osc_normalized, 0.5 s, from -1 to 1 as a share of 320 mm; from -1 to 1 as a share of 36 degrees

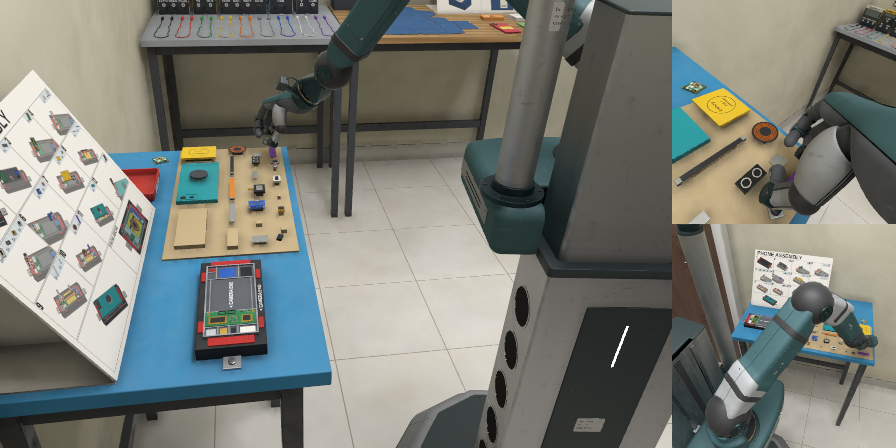R 354 578 42, -22 41 -89, 88 47 0, 15, tips 17 26 106, 17 68 108, 6 43 74. Base. Camera -780 440 542, 85 -2 -53, -1 -100 3

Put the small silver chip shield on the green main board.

[0.048, 0.039, -0.111, -0.014, -0.018, 0.012, 0.68, 0.000, 0.000, 0.000, 0.000, 0.000, 0.000, 0.000, 0.000, 0.000, 0.000, 0.000, 0.000]
